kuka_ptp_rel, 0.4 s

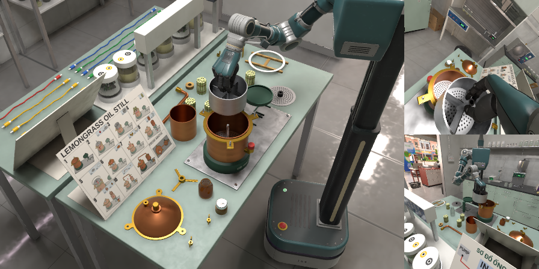R joints 30 12 -42 113 41 -89 -10, 429 99 298, -1 -1 -100, 38 93 -2, 10, tips 15 31 124, 23 55 125, 6 56 125, -10 43 56, -22 42 51. Torso joints 895. Base. Camera 296 1224 1250, 14 -67 -73, -98 -19 -1

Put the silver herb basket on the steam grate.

PTP_REL {A1 4.84, A2 -4.68, A3 -10.56, A4 -5.99, A5 -3.49, A6 5.38, A7 7.77}
GRIP(0.0)
